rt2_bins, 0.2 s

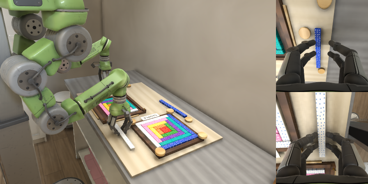R 286 -210 31, -1 -6 -100, -97 24 0, 19, tips 18 -18 147, 18 17 147, -18 18 147, -18 -18 147. L 499 230 78, 0 0 -100, 21 98 0, 33, tips 18 25 146, 18 -25 146, -18 -25 147, -18 25 146. Base. Camera -198 -819 594, 63 65 -42, 74 -68 5

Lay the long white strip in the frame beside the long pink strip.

0 128 129 138 128 128 128 238 128 132 126 128 121 125 128 121 125 128 135 125 128 128 128 128 128 128 187 128 128 128 128 128 128 128 128 128 128 128 128 128 128 128
